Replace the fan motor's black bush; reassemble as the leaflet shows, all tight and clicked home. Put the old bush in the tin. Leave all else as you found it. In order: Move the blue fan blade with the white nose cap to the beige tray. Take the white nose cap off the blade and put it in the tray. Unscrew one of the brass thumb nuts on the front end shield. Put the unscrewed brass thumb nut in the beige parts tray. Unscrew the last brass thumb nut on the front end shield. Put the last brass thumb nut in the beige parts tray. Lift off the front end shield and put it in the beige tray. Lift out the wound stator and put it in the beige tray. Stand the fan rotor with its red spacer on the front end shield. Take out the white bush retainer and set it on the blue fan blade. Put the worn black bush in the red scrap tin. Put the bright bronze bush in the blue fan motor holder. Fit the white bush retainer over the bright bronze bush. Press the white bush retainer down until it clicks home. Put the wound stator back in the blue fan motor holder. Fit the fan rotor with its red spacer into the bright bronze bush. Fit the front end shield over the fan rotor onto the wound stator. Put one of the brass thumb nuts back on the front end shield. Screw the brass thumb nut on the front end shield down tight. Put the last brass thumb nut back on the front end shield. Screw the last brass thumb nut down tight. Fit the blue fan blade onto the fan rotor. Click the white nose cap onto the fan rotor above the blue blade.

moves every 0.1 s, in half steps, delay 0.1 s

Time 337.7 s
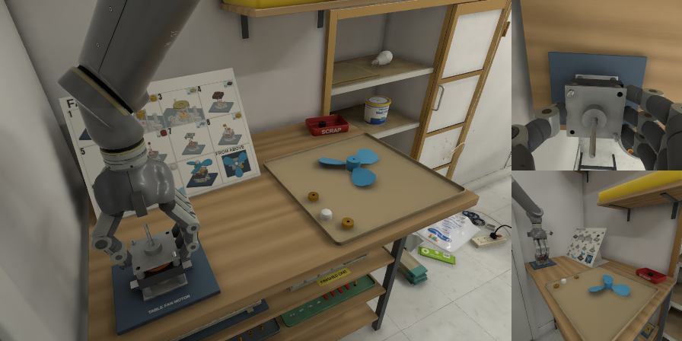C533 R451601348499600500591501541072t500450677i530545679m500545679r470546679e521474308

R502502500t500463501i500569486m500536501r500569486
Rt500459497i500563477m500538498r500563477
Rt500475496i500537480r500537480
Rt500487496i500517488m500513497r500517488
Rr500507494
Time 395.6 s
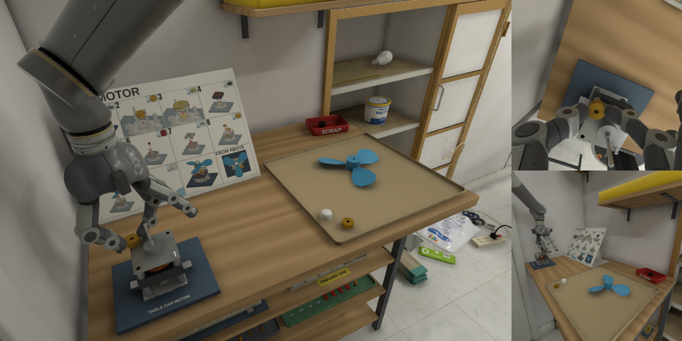C533 R441596351500600500578500562019t500477675i530606671m500520677r470606671e521482315

R500500500500524500500
hold
Ri500497501r500497501
Rt500511497m500483494
R500500500502498500500t500504499i500501500m500494498r500501500
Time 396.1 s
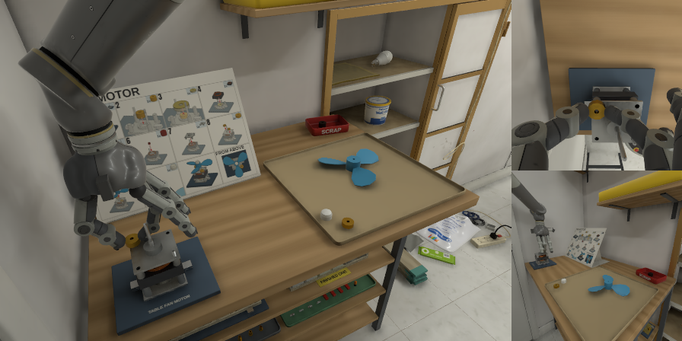C533 R441596351500600499593500537020t500478675i530598675m500520677r470598675e520482313

R500500500502492500500t500499500i500502499m500501500r500502499
R500500500500456500500t500498500m500502500
R500500502500416500500t500498500m500502500
R502498502500398500500
R502498500500394500500
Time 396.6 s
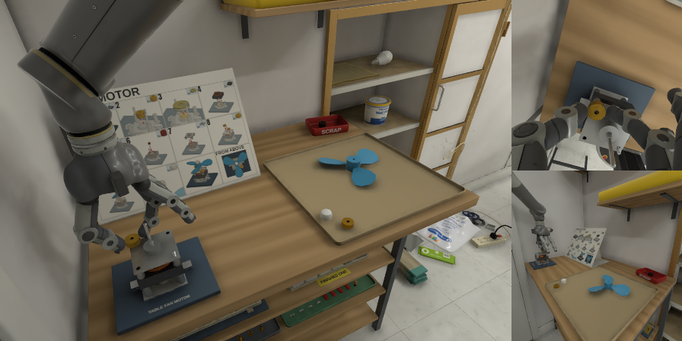C533 R441596351500600500561500580025t500475676i530600674m500523678r470600674e521481316

R500500500500394500500
R500500500500394500500
R502500500500396500500
R500498500500400500500
R500498500500434500500
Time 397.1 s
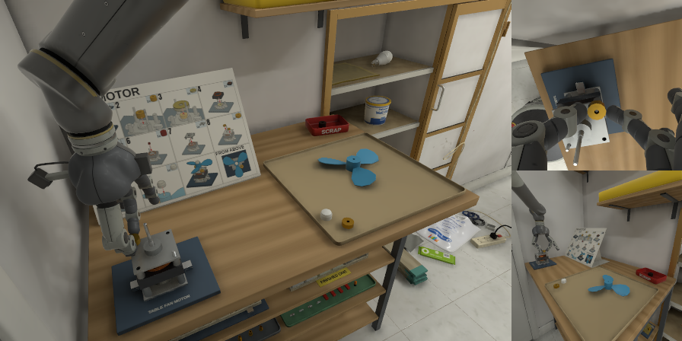C533 R441596351500600500474500596025t500475676i530600674m500523678r470600674e523481321

R500500500498476498500
Ri500503498r500503498
Rt500499500i500513492m500501500r500514492
Rt500502500i500524483m500498500r500524483
Rt500504500m500496500r500521485
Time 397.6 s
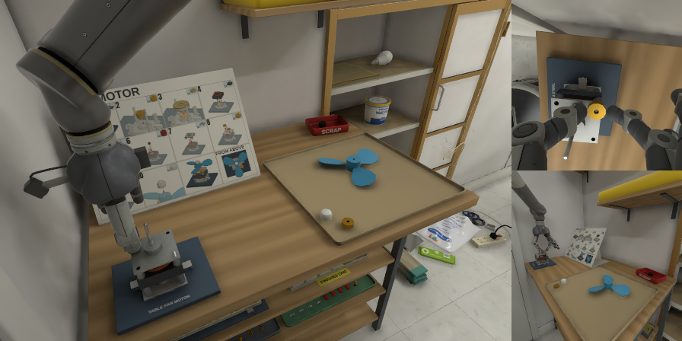C533 R441596351500600500455501589026t500475676i530611667m500524678r470612667e524482322

R502500498500502500500
Rt500501500m500499500
R502500500500506500500t500505498i500498502m500490496r500498502
R502500500500540500500t500510496i500494505m500482493r500494505
R500500500500580500500t500513495i500493506m500478491r500492507
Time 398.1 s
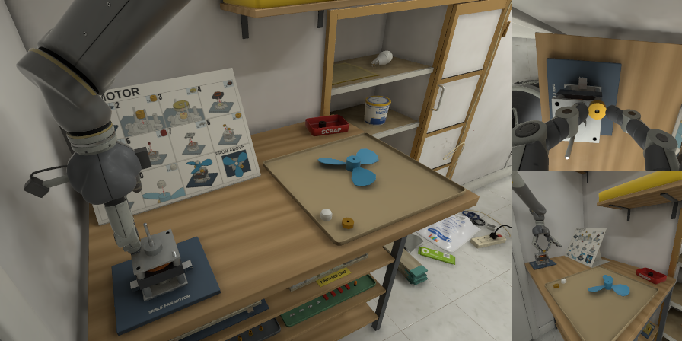C533 R441596351500600500468501595020t500477675i530622659m500521677r470622659e523481321

R500500500502600500500i500492506r500492506
R502500500502606500500t500513495i500492506m500479492r500492506
R500500500500606500500i500492506r500492506
R500500500500606500500i500492505r500492505
R500500500500606500500i500492505r500492505
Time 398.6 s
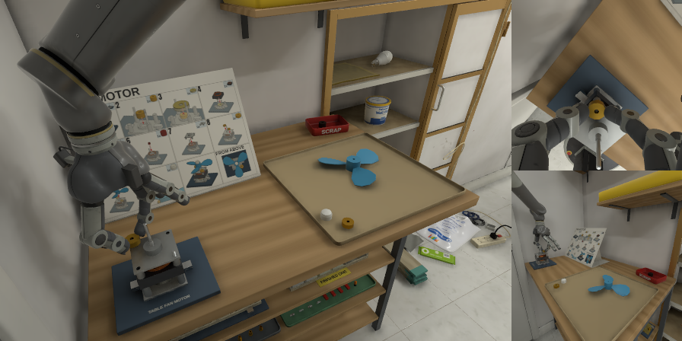C533 R441596351500600500562500578019t500478675i530610668m500520677r470611668e521482316

R500500500500602500500i500492505e496502487
R500500500502568500500i500492505r500493504
R502500500502526500500i500492505r500494503
hold
Rr500496502
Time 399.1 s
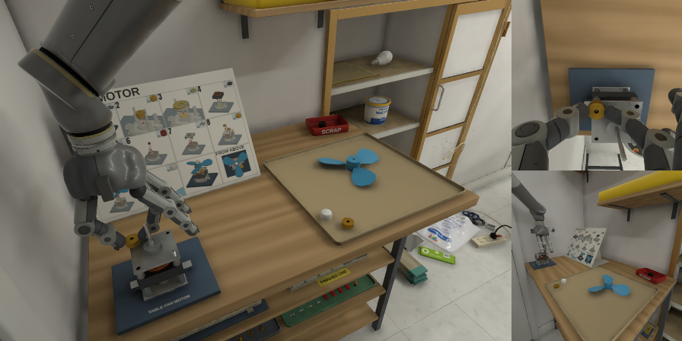C533 R441596351500600500593500537019t500478675i530599675m500520677r470600674e521482313

Rt500511496i500499500m500483493r500497501
Rt500505499i500501500m500493498r500499500
R500500500500494500500t500499500i500502499m500501500r500502499
R500500500500460500500t500498500m500502500
R502500500500420500500t500497500m500502500
R502500500500398500500
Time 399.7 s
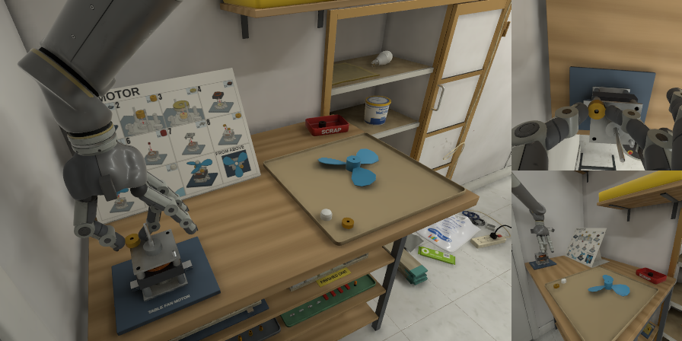C533 R441596351500600500583500556023t500476676i530599675m500522678r470601674e521481315

R500498500500394500500
R500498500500394500500
R500498500500394500500i500503498m500501500r500503499
R500500500500396500500i500507496r500506496
R500500500500398500500i500512493m500501500r500511493
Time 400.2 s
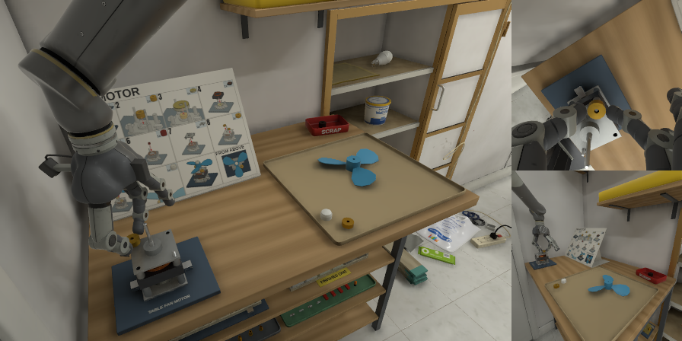C533 R441596351500600500495500600026t500474676i530601674m500523678r470603673e523481321

R500500500500430500500t500499500i500515490m500501500r500514491
R500498500500472500500i500513491m500501500r500515490
Ri500511492r500512491
Ri500509493r500507494
Rt500501500i500506494m500499500r500505495
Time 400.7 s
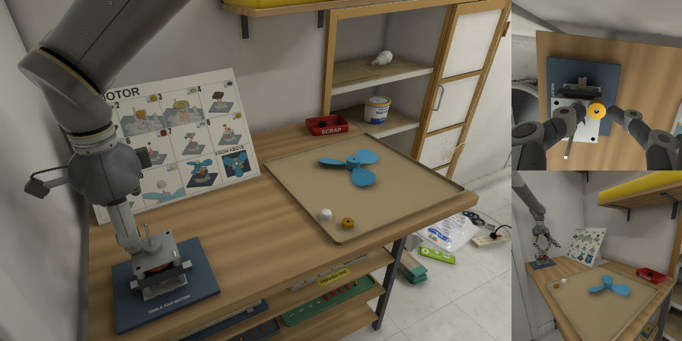C533 R441596351500600500454500589028t500473676i530620661m500524678r470621661e524481322

Rt500505500m500496500r500503497
R500500500500502500500
Rm500496500
R500500500500504500500t500502499i500501500m500496499r500503497
R500500500498536500500t500507497i500497503m500488495r500500499
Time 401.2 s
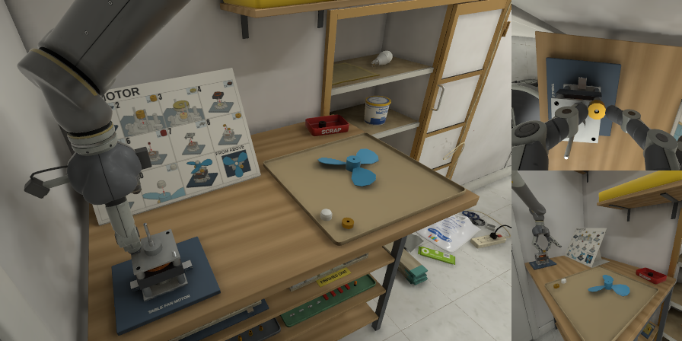C533 R441596351500600500455500590022t500476676i530624657m500522678r470621660e524481322

R500500500498578500500t500512495i500493506m500480492r500496503
R500500500500600500500t500513495m500480492r500493505
R500500500500604500500t500513495i500492506m500480492r500494504
R500500500500606500500i500492506r500496503
R500500500500606498500i500492506
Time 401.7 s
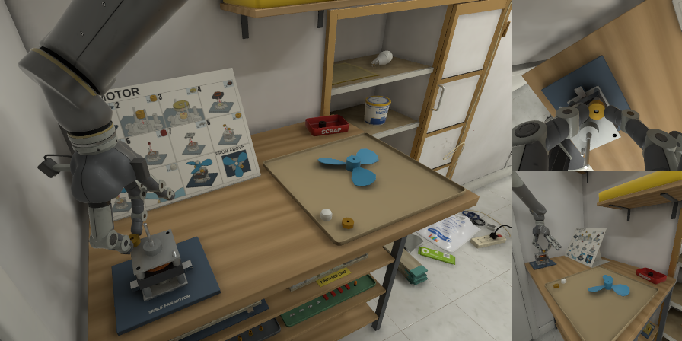C533 R441596351500600499533501594019t500478675i530617663m500520677r470608670e522481318

R500500500500606498500i500492505r500501499
R500500500502604500500i500492505
R500500500502572500500i500492505
R500500500500528500500i500492505
R500500500500506500500i500492505
